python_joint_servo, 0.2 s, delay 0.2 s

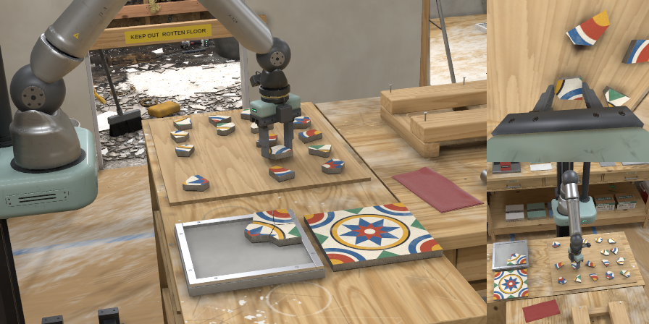R joints 7 36 6 104 -5 40 -111, 554 -23 36, 0 0 -100, 93 38 0, 54. Torso joints 536. Base. Camera 200 -1729 723, 15 91 -38, 98 -18 -5
arm.servo_j([0.125, 0.632, 0.104, 1.813, -0.092, 0.703, -1.931])
arm.gripper.move(0.054)
torso.move(0.536)
base.move(0.000, 0.000, 0.000)

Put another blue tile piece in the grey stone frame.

arm.servo_j([0.265, 0.580, 0.088, 1.816, -0.070, 0.749, -2.042])
arm.gripper.move(0.043)
